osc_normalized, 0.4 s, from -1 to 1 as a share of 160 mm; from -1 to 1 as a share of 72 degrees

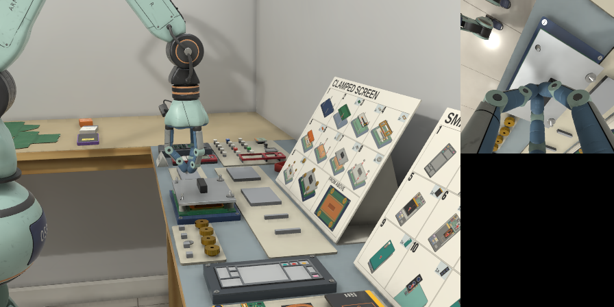R 384 8 92, 0 -1 -100, 100 -2 0, 3, tips 0 -7 146, 9 5 147, -10 6 146. Base. Camera 250 -1191 410, 18 95 -24, 98 -19 -1

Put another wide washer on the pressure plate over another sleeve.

[-0.109, 0.229, -0.100, 0.000, 0.000, 0.000, 1.00, 0.000, 0.000, 0.000, 0.000, 0.000, 0.000, 0.000, 0.000, 0.000, 0.000, 0.000, 0.000]
